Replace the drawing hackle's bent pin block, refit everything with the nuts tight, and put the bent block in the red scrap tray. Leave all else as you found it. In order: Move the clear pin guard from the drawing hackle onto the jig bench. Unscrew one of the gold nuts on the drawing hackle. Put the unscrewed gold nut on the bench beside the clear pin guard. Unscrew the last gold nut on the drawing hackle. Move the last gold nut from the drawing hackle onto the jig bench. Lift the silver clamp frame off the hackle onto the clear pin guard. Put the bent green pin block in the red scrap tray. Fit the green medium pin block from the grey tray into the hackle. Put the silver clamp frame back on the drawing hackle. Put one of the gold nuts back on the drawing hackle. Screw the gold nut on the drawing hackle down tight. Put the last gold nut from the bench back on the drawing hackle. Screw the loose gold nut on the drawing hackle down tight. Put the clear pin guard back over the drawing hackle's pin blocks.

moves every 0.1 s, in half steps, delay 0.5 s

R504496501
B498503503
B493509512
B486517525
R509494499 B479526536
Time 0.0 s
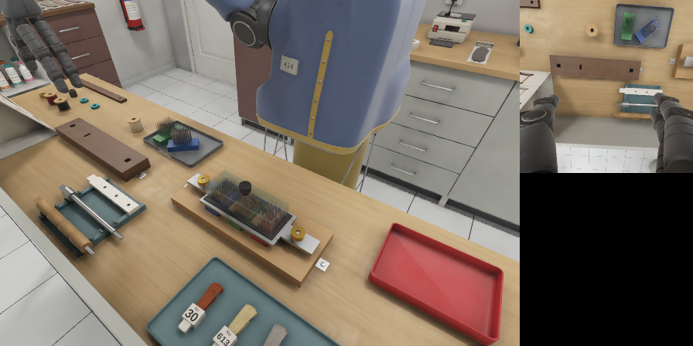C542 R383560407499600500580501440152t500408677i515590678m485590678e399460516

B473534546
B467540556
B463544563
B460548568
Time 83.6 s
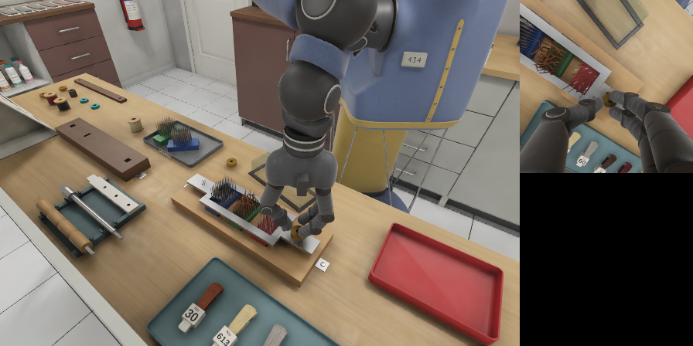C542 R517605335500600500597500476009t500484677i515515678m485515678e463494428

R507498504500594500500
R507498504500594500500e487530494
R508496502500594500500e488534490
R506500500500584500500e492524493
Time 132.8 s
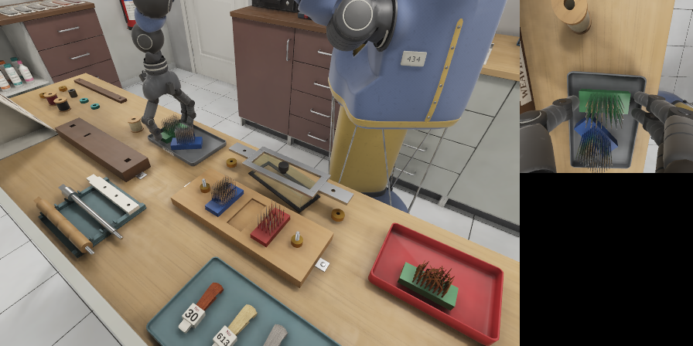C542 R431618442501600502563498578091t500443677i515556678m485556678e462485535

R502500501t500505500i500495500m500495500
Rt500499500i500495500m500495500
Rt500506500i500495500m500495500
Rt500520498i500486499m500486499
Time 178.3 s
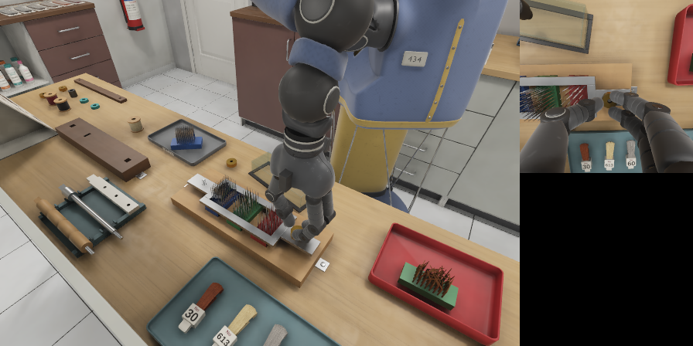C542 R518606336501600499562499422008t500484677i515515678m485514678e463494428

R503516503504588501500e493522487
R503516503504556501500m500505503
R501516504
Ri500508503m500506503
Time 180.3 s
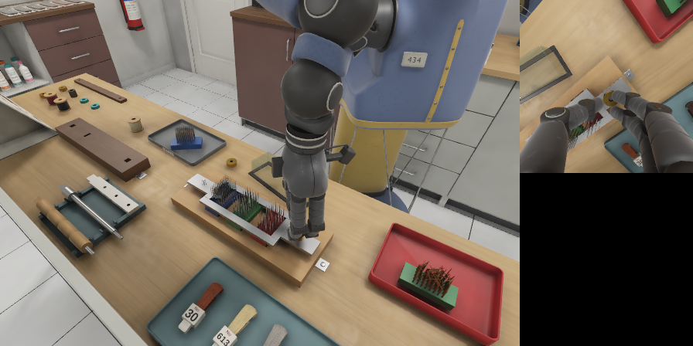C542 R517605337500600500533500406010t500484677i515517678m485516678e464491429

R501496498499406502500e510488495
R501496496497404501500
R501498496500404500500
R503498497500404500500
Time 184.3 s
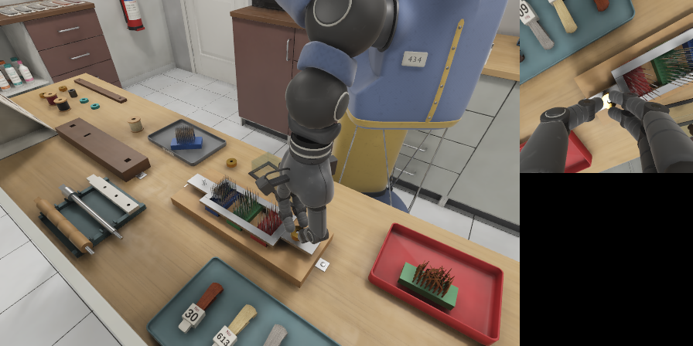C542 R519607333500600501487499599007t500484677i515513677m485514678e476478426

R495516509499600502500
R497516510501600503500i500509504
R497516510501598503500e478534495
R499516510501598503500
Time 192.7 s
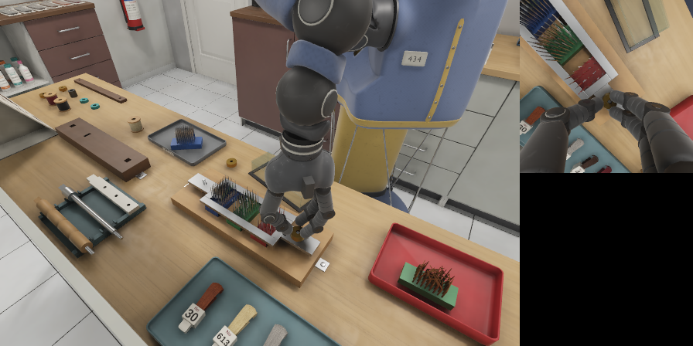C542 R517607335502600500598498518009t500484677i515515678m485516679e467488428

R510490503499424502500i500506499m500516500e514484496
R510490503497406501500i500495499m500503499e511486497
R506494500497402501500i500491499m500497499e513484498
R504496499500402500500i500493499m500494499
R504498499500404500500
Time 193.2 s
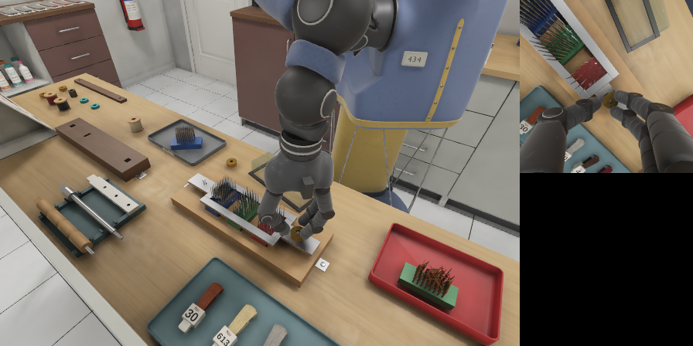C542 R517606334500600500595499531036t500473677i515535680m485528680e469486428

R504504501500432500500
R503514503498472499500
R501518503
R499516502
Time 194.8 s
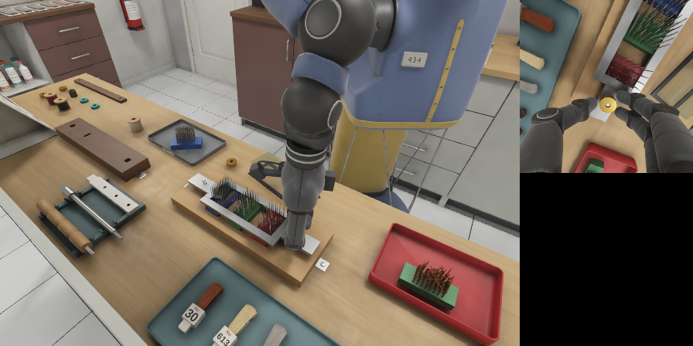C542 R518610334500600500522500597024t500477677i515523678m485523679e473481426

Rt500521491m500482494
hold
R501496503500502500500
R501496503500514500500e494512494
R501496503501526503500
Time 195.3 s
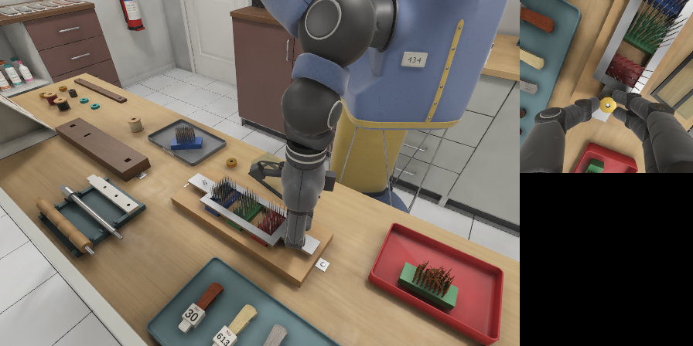C542 R518610334500600500523500597018t500479676i515518677m485521678e473481426

R501496503499532502500
R503496503500532500500
R503496503500532500500
R503496503500534500500t500522490i500487495m500479492
R504496501500534500500t500525488i500486494m500477491
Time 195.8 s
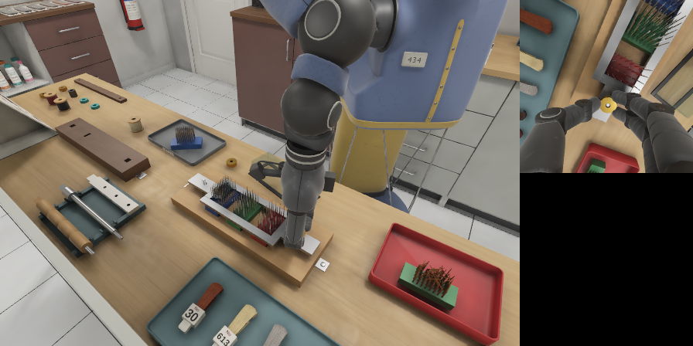C542 R518610334500600500530500595017t500479676i515518677m485521678e472482426

R504496501500532500500t500528486i500484493m500474489
R504496501500524500500e493516496
R504496501500516500500
R501496503500498500500
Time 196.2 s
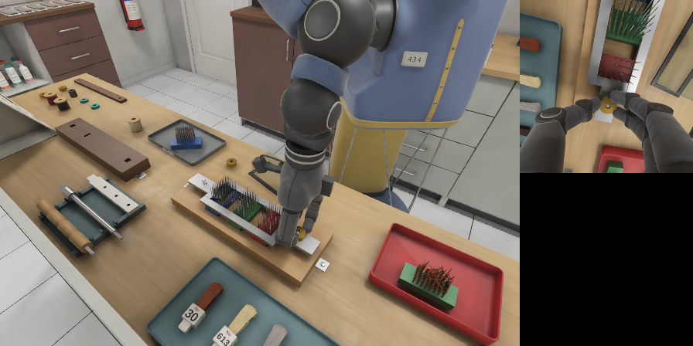C542 R517610335500600500555500584016t500480675i515515676m485522678e471483426

hold
hold
hold
hold
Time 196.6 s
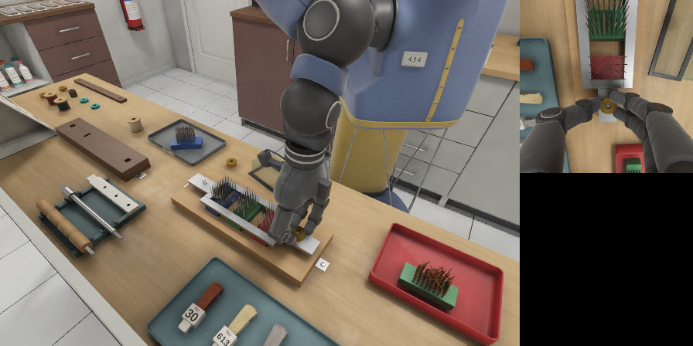C542 R517610335500600500569500573015t500480675i515515676m485522678e470485426

R504498501t500523489i500487494m500478491
Rt500510496i500494498m500490497
Rt500499500i500501500m500501500
R502494501t500498500i500502500m500502500
R502480501t500497500i500503500m500503500
R502462501t500497500i500503500m500503500
R501436504t500492501i500511501m500507500
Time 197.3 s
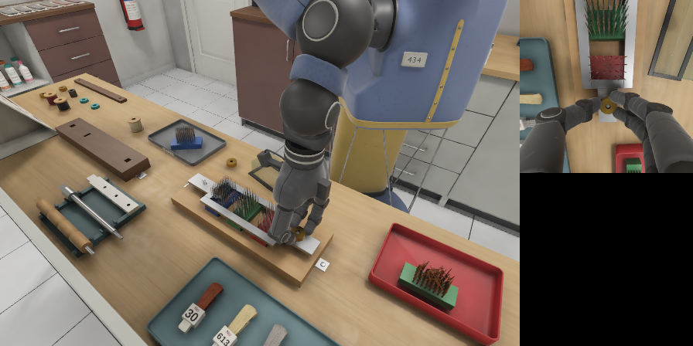C542 R517611335500600500566500575016t500480675i515515676m485522678e470485426

R496422513t500492501m500506500
R483438541i500509501m500504500
R466468569
R455490584500498500500t500498500
R456500587500496500500i500502501e445534577
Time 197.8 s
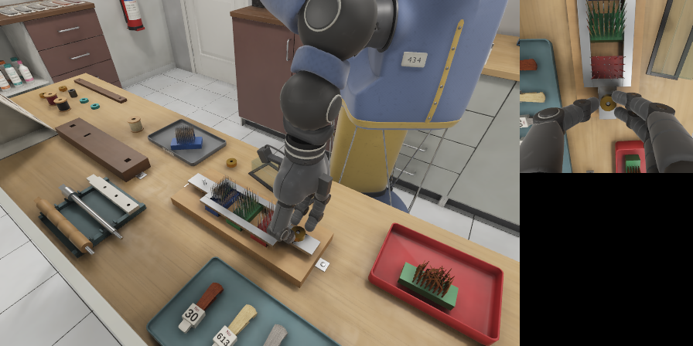C542 R517605335500600500566500575024t500476676i515519676m485526678e471481429

R458504588e448540574
R458504588502498501500e449544578
R458504589502496501500e449552583
R456504587e454556580
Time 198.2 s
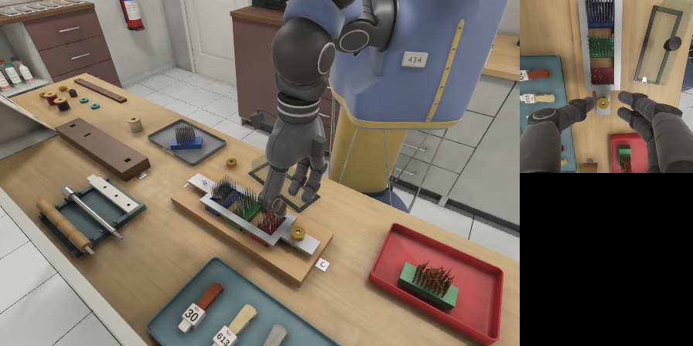C542 R512595345500600499566500575038t500469676i515529677m485531678e464480445

R460504582503496503500e459558573
R464502575e463560566
R467502565502498501500e472548563
R472502556502498501500e486522559
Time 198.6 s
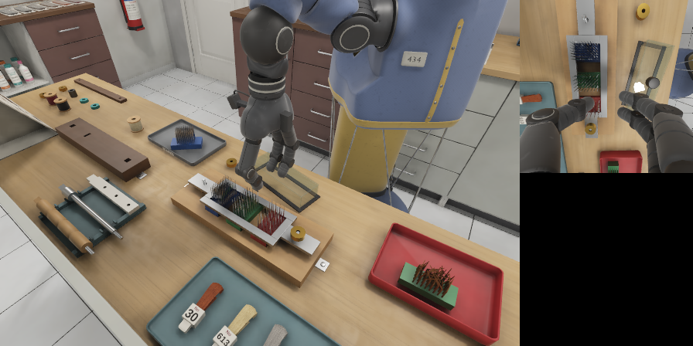C542 R501596364501600499565500576040t500468676i515531678m485531678e452490464

R475502553e498502554
R476504551503498503500e500498554
R476510551501496503500e503494557
R476520551e513478560
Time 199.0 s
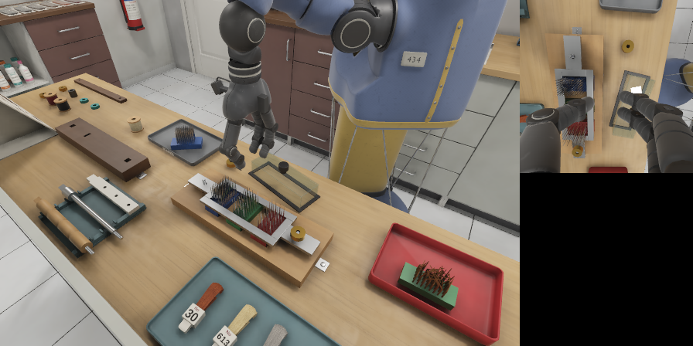C542 R491597383501600499563500578040t500468676i515531678m485531678e443503480

R476526551e522460559
R480544544e531444541
R486562533e532438518
R492558519e516470501
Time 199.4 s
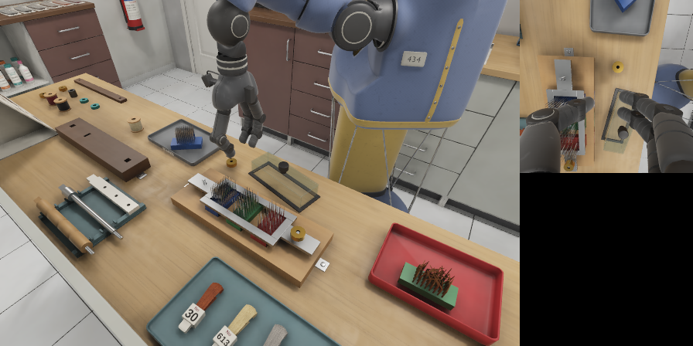C542 R486599392500600499562500579040t500468676i515531678m485531678e443503493

R498540506e497504495
R501520503
hold
hold
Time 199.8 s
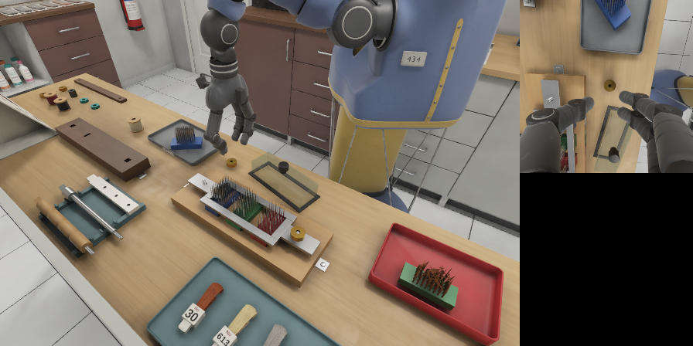C542 R481608402500600500561500579040t500468676i515531678m485531678e449491501

R502496501
hold
R502498501
R502498501
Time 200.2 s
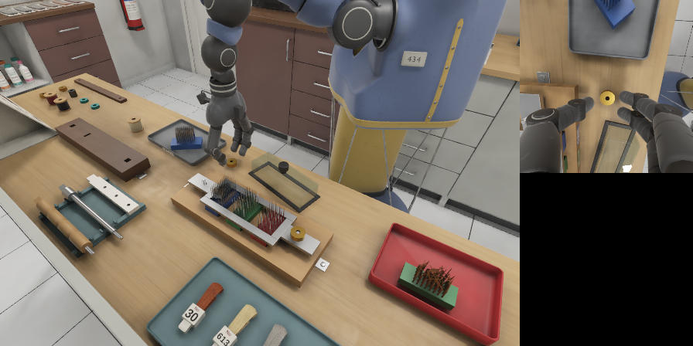C542 R480616404500600500561500579040t500468676i515531678m485531678e449491501

hold
hold
hold
R501510503500498500500
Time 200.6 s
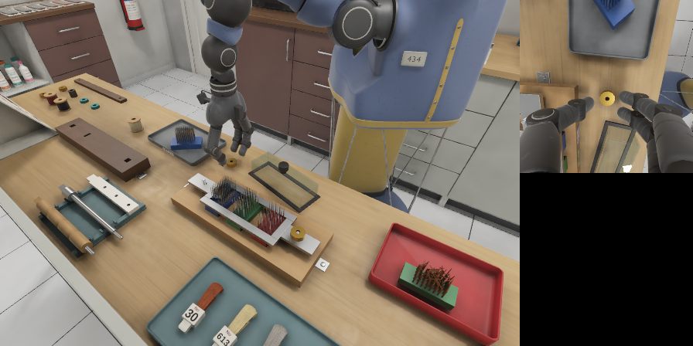C542 R480616404500600500561500579040t500468676i515531678m485531678e449491501

R499522504
R499524504
R501518503
R502508501
hold
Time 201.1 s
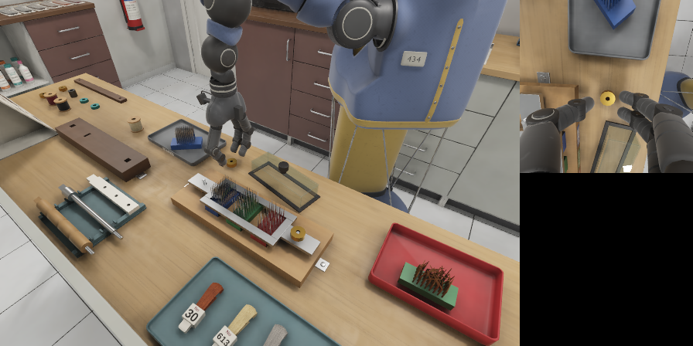C542 R479618404500600500560500580040t500468676i515531678m485531678e449492500

hold
hold
hold
R504498501t500504500i500495500m500495500
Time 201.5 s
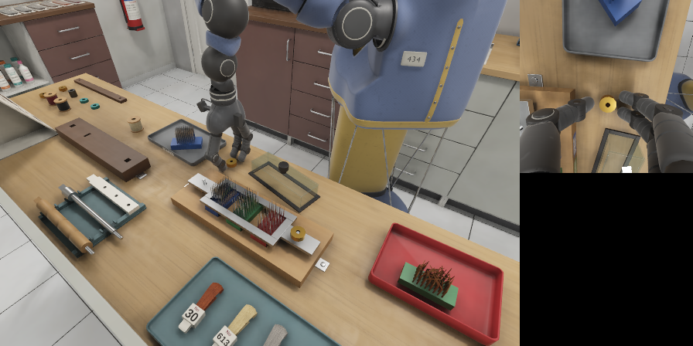C542 R479621404500600500560500580040t500468676i515531678m485531678e447495499

R504500501t500511500i500488500m500488500
Rt500511500
Rt500505499i500495499m500496499
Rt500511496i500491497m500491497
Rt500518492i500486494m500486494
Rt500519492i500485494m500484494
R501494503t500513495i500489496m500488496
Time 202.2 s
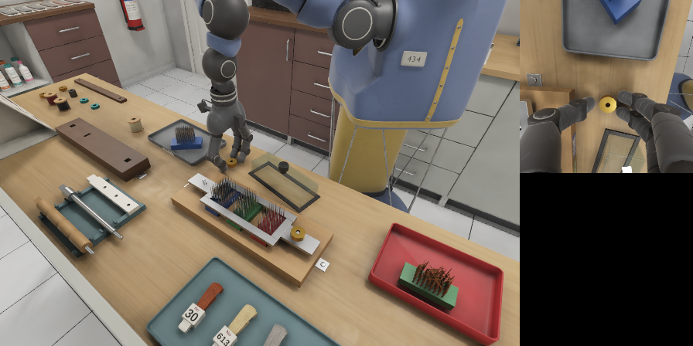C542 R479622404500600500560500580027t500474676i515524678m485524678e447495499

R502480501500498500500t500512496i500490497m500489497
R502462501500494500500
R502442501500484500500
R501430498500474500500
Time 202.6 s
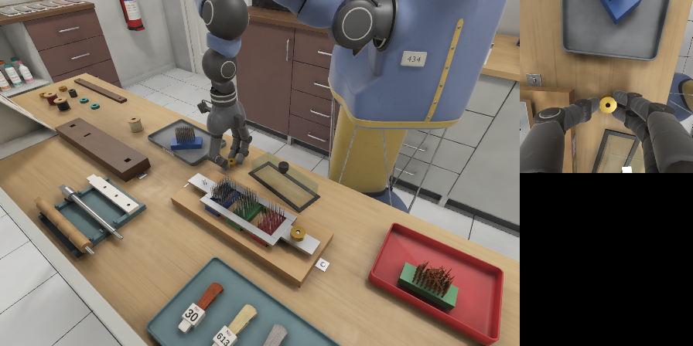C542 R479622404500600500560500580018t500479675i515520677m485520677e447495499

R496430486500468500500t500513495i500489496m500489496
R491442474500464500500t500515494i500487495m500487495
R485460462500464500500t500517493i500486495m500485494
R481474454500464500500t500518493i500485495
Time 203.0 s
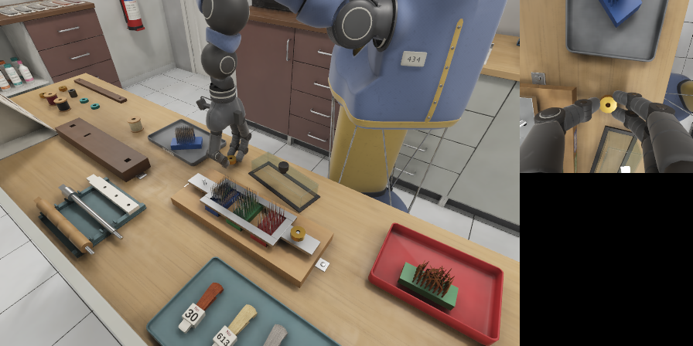C542 R479616404500600500557500582018t500479675i515520677m485520678e450491501

R480486450500464500500
R480492450498464499500e505490456
R479494447498466499500
R475496444497466501500
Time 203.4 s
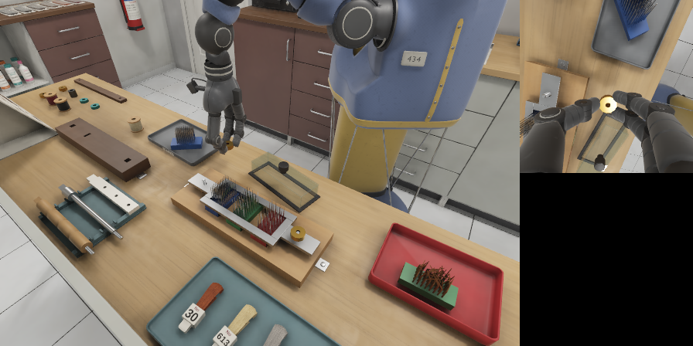C542 R478603400500600500535500594018t500479675i515519677m485520678e454484500

R475500438497466501500
R475506438498468499500
R482518457498480499500
R491526481497494501500
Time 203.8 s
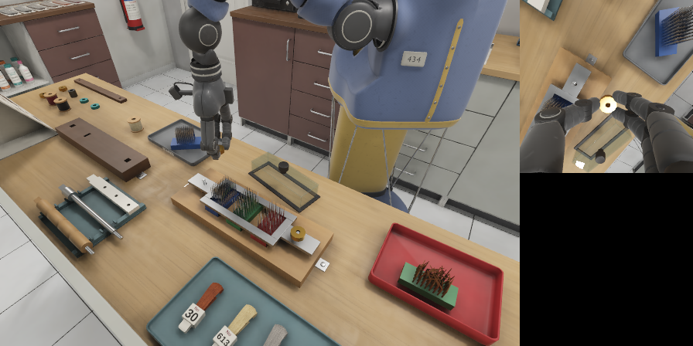C542 R473601388500600501508499600018t500479675i515519678m485519677e456480489

R499518497
Rt500516493i500487495m500487495
Rt500514495i500489496m500489496
Rt500512496i500490497m500490497
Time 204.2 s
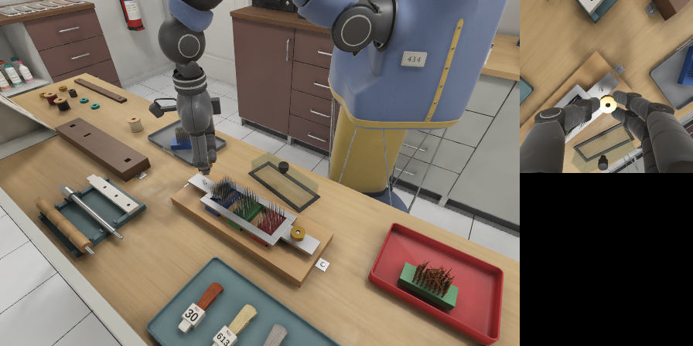C542 R467602374501600501484499599018t500479675i515519678m485519677e457479477

hold
R501498503
R503500505
R503502505
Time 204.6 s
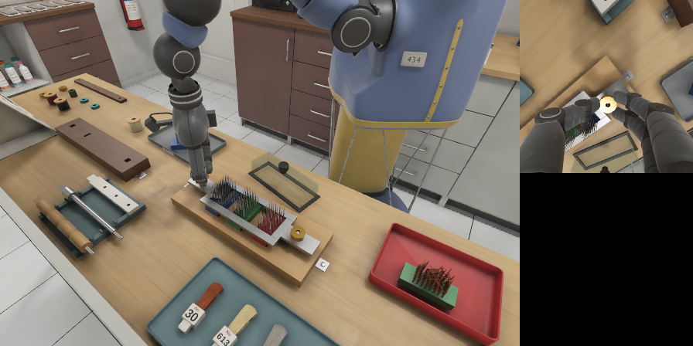C542 R467606373500600500483500598018t500479675i515519678m485519677e456480476

R501502503
R501504503
R503508503
R504508501
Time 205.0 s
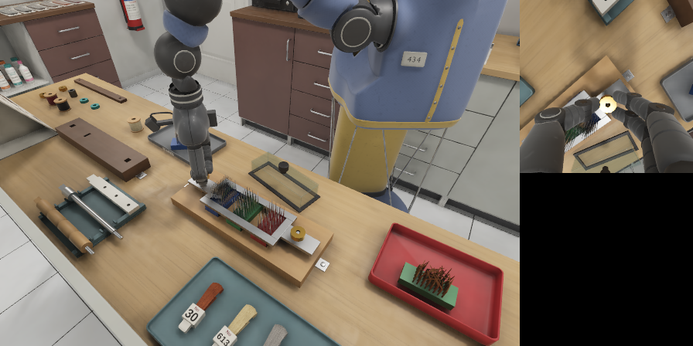C542 R467606373500600500483500599018t500479676i515519678m485520678e456480476

R502508501
R501506503
Rt500514495i500488496m500488496
R502496501t500517493i500487495m500487495
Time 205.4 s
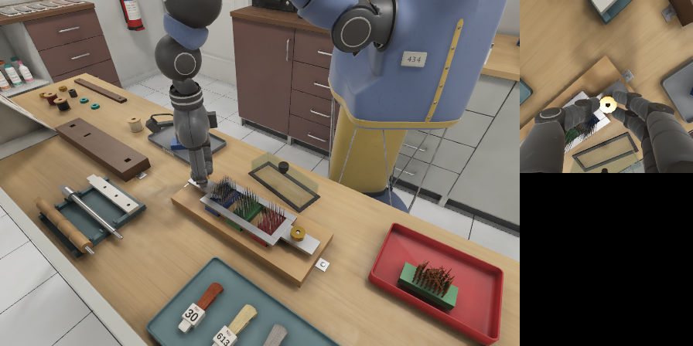C542 R466608373500600500483500599018t500479676i515519678m485520678e455481476

hold
Rt500516493
hold
hold
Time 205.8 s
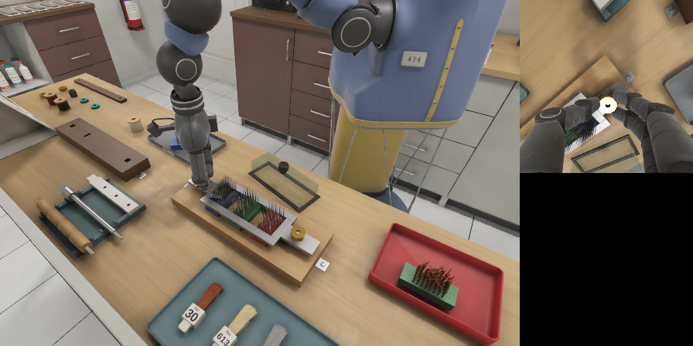C542 R467609373500600500483500599018t500479676i515519678m485520678e455482475

hold
R501498503500540500500t500518492i500485494m500485494
R501500503499580502500
R501500503499596502500t500516493i500487495m500487495
R501498503500598500500t500518492i500486495m500486495
R501498503500598500500
R501498503500598500500
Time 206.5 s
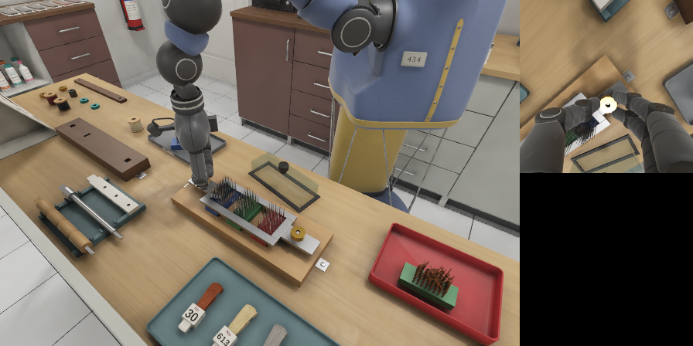C542 R467609373500600500487500599018t500479676i515519678m485520678e454483475

R501498503500578500500
R501498503500540500500
hold
hold
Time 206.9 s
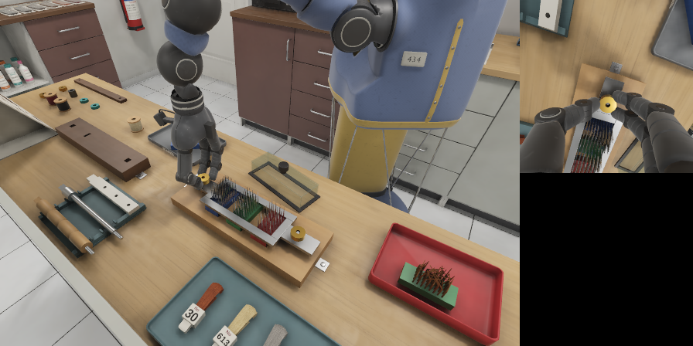C542 R466610373500600500555500583017t500479675i515519677m485519677e451489477

Rt500515494i500488496m500489496
R501494503t500506498i500495499m500496499
R501486503t500499500i500501500m500501500
R502480501t500498500i500502500m500502500
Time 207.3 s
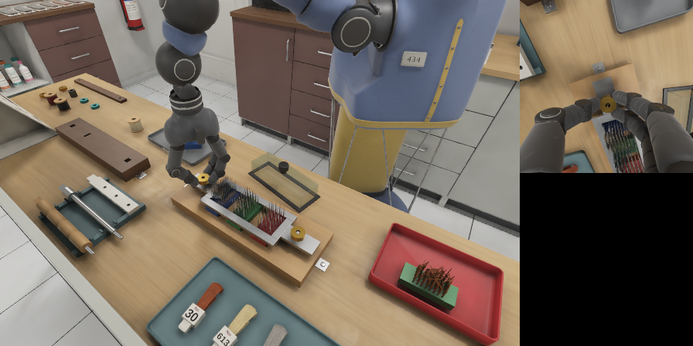C542 R466610374500600500586500550017t500479675i515519677m485519677e449492477

R502472501t500497500i500503500m500502500e511480497
R501472503e518470497
R501482503i500503500m500503500
Rt500498500i500503500m500503500
Rm500503500
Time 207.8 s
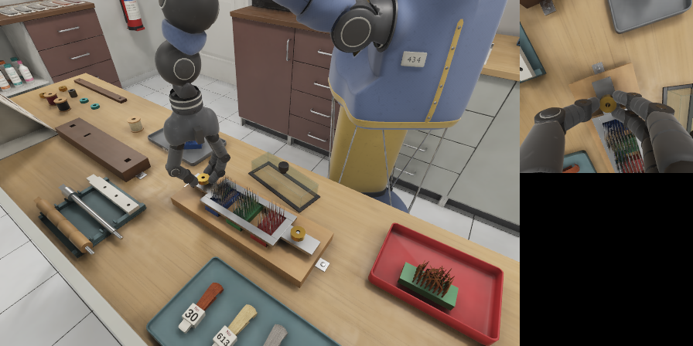C542 R466608374500600500586500550021t500477676i515521678m485521678e449491478

hold
Ri500501500
Rt500499501
R504494501m500501500
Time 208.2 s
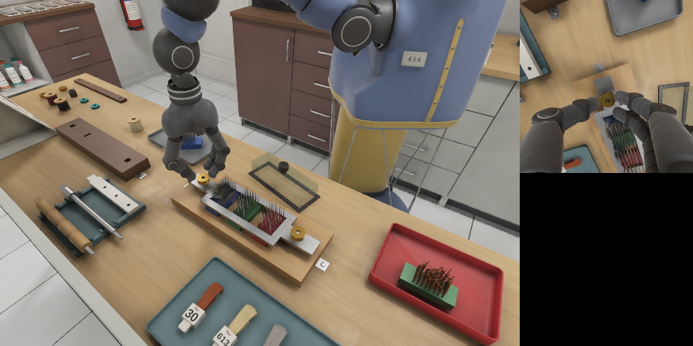C542 R466604374500600500586500551025t500475676i515523678m485523678e452487478

R503494503
hold
hold
hold
R501496498500460500500t500509500i500492500m500492500
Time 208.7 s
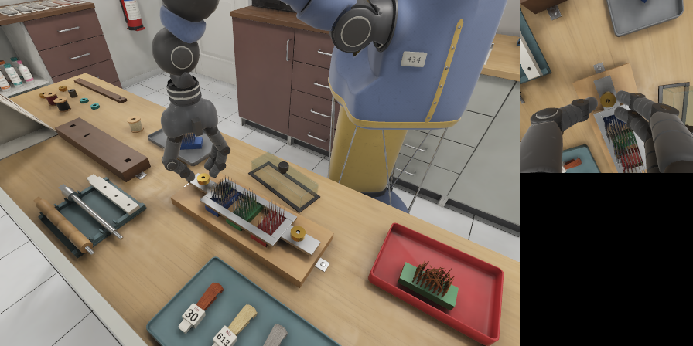C542 R466605374500600500586500551029t500473676i515525678m485525678e452487478

R500496494500418500500t500505498i500497499m500497499
R502496494500404500500t500502500i500499500m500499500
R505498497500404500500t500505500i500495500m500496500
R506496500498404499500t500503501i500496501m500497501
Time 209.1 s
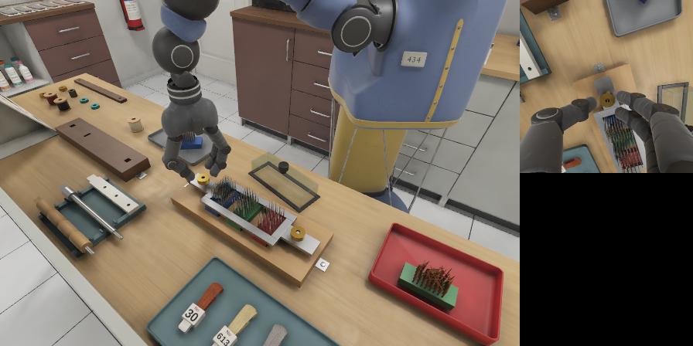C542 R466604374500600500586500551030t500473677i515526678m485526678e452487478

R508496502498404499500t500505500m500496500
R508496502498404499500t500503500i500496500m500495500
R508496502498404499500t500511496i500492497m500492497
R507496504498404499500t500501500i500498500m500499500
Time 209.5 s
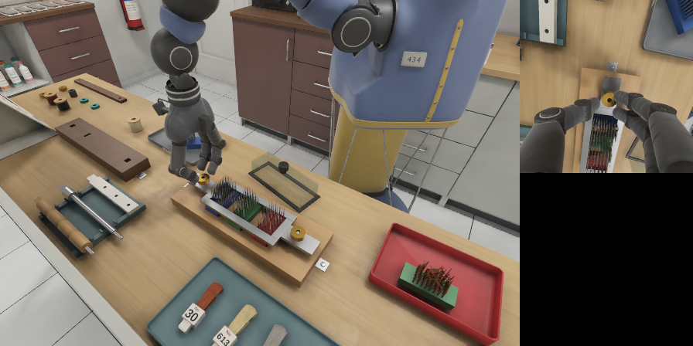C542 R466604372500600501536499593021t500478676i515522678m485522678e456481475

R507496504499404502500m500499500
R505498506499404502500i500502501m500501502
R505496506498404499500
R504496508499406497500
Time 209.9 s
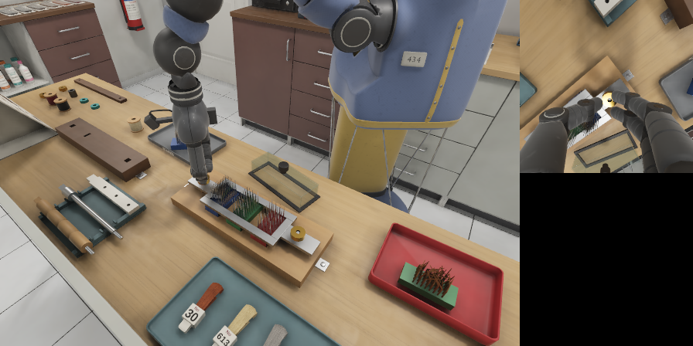C542 R467604373500600500456500590004t500487675i515514677m485514677e460475474

R504496508500404500500
R502498507500404500500
R503506505500430500500
R501518504498470499500
